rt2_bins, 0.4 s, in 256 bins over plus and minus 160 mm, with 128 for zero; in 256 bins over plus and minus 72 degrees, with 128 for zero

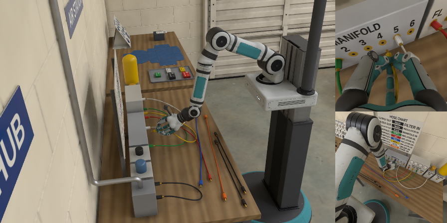R 698 4 64, 80 -22 -55, -59 -30 -74, 7, tips 0 -11 141, 11 -5 143, 9 7 142, -9 7 142, -10 -5 143. Base. Camera 805 1659 1118, -9 -87 -49, -99 13 -5

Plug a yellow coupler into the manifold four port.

0 129 128 127 128 128 128 232 128 128 128 128 128 128 128 128 128 128 128 128 128 128 128 128 128 128
